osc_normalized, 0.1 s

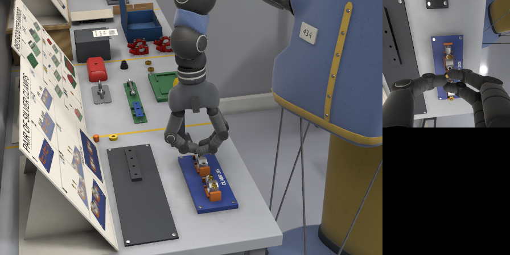R 566 21 77, -4 7 -100, -85 52 7, 0, tips 0 -10 158, 15 11 160, -15 4 159. Base. Camera 1287 977 813, -52 -70 -49, -80 60 -2

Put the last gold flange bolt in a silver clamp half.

[-0.014, 0.007, -0.014, -0.017, 0.006, 0.009, 0.99, 0.000, 0.000, 0.000, 0.000, 0.000, 0.000, 0.000, 0.001, 0.006, 0.000, 0.000, 0.000]
